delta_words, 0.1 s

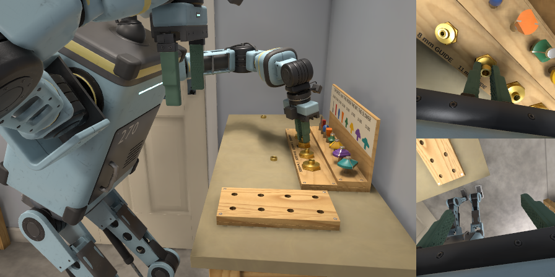R -36 95 501, 1 100 -1, -25 0 -97, 110. L 288 347 961, 18 98 7, 38 0 -92, 16. Base. Camera 396, -1 33 94, 100 4 0

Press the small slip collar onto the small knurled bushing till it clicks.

R right 1 L right 2 down 6 away 1 tipnear 3 tipleft 8 close 16
